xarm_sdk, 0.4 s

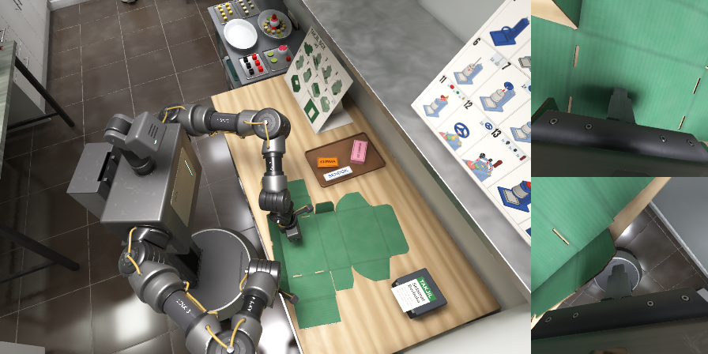R 402 -275 37, -1 5 -100, -25 -97 -5, 0. L 502 -56 17, 27 -2 -96, 19 -98 7, 0. Base. Camera 489 -530 1183, -9 53 -84, 100 2 -9
right.set_servo_cartesian([402.0, -275.2, 37.1, -177.2, 1.3, -14.3])
right.set_gripper_position(0)
left.set_servo_cartesian([502.1, -56.0, 16.8, 175.7, -15.4, 11.8])
left.set_gripper_position(0)
base.move(0.0, 0.0, 0.0)

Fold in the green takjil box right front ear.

right.set_servo_cartesian([459.9, -269.4, 27.5, -176.2, 0.5, 1.5])
left.set_servo_cartesian([503.6, -55.6, 2.9, 175.9, -14.9, 11.7])
left.set_gripper_position(2)
base.move(-0.1, 0.0, 0.0)
